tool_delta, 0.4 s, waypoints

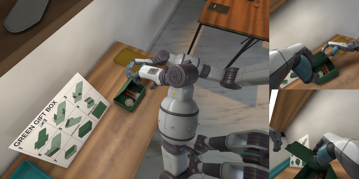R -42 693 485, -50 32 -80, -84 -39 37, 0, tips 22 53 151, 30 70 154, 6 73 152. L 37 591 373, -13 99 8, 84 16 -51, 50, tips 21 -23 153, 30 -93 154, 5 -93 154. Base. Camera 830, -3 87 50, 100 3 0

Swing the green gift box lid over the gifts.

R499500500500500500500t501512495i500488495m500499500 L485400487495500500499t500500500i500500500 B500500500
